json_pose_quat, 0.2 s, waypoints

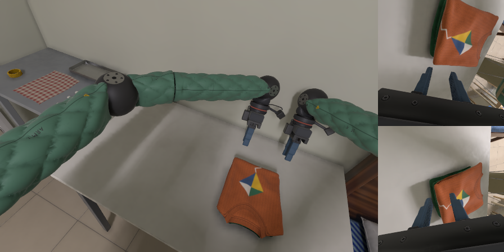R 837 -355 153, -47 0 -88, -88 0 47, 38. L 838 -199 154, -47 0 -88, -88 0 47, 37. Base. Camera 287 -124 711, 67 20 -71, 37 -93 9
{"right": {"position": [0.837, -0.355, 0.153], "rotation": [0.172, 0.685, -0.687, -0.171], "gripper": 0.038}, "left": {"position": [0.838, -0.199, 0.154], "rotation": [0.170, 0.686, -0.687, -0.171], "gripper": 0.037}, "base": [0.000, 0.000, 0.000]}

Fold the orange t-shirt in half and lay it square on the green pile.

{"right": {"position": [0.835, -0.361, 0.183], "rotation": [0.135, 0.694, -0.694, -0.136], "gripper": 0.046}, "left": {"position": [0.835, -0.195, 0.183], "rotation": [0.133, 0.694, -0.694, -0.136], "gripper": 0.046}}
